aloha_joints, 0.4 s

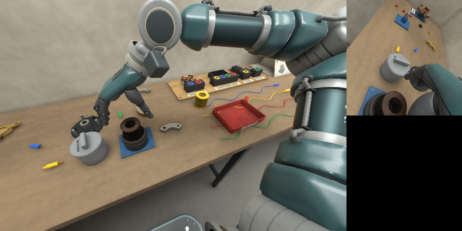R joints 128 45 -99 118 128 -57 -10, 382 7 120, 0 1 -100, 17 99 1, 96, tips 15 -12 123, 21 105 124, 4 106 125, -13 107 122, -28 104 102. Torso joints 449. Base. Head -20 45. Camera 129 -31 353, 66 -24 -71, -34 -94 0
[2.236, 0.793, -1.729, 2.060, 2.237, -1.000, -0.181, 1.00, 0.015, -0.012, 0.123, 0.021, 0.105, 0.124, 0.004, 0.106, 0.125, -0.013, 0.107, 0.122, -0.028, 0.104, 0.102, 0.449, 0.000, 0.000, 0.000, -0.350, 0.784]

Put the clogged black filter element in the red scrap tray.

[2.177, 0.808, -1.765, 2.123, 2.150, -0.932, -0.161, 0.87, 0.015, -0.004, 0.124, 0.021, 0.091, 0.125, 0.004, 0.097, 0.125, -0.013, 0.097, 0.122, -0.028, 0.098, 0.106, 0.449, 0.000, 0.000, -0.001, -0.349, 0.784]
